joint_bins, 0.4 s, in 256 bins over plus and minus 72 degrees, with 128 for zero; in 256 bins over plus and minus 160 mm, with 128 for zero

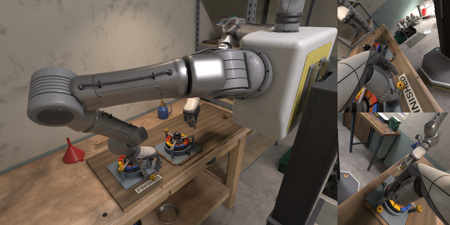R joints 87 45 -118 127 67 -15 1, 414 -23 153, -5 -1 -100, -25 97 0, 0, tips 18 46 133, 25 56 135, 7 53 134, -11 43 69. L joints 64 77 -115 126 90 -12 -48, 383 288 68, 0 -1 -100, 0 100 -1, 39, tips 14 -23 134, 25 -78 135, 7 -78 136, -11 -43 71. Torso joints 933. Base. Camera -173 654 709, 67 -58 -47, -67 -74 -4

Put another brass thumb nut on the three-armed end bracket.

94 143 157 134 91 102 177 0 128 121 131 129 131 130 128 131 130 128 129 125 128 128 128 128 129 128 127 95 128 128 128 128 128 128 128 128 128 128 128 128 128 128 128 128
